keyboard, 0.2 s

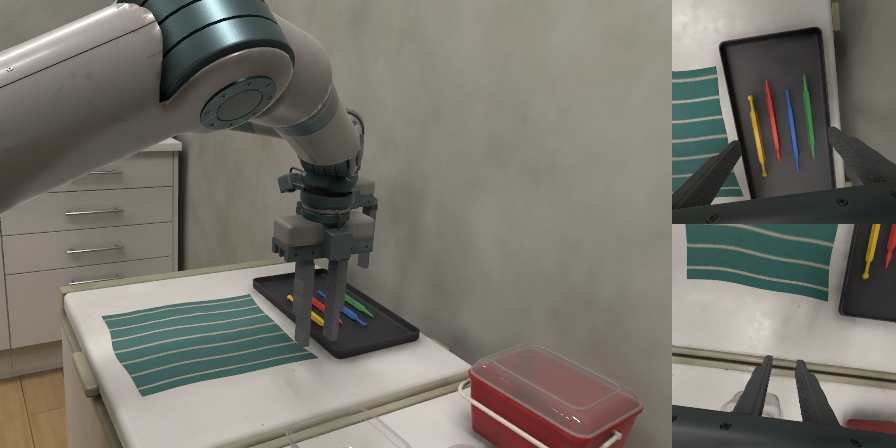R 2 371 740, 0 100 0, 86 0 52, 34. L 25 386 1056, 0 100 0, 84 0 54, 128. Base. Camera 483, 2 28 96, 100 -8 0

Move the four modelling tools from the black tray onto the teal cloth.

L> f34 s1
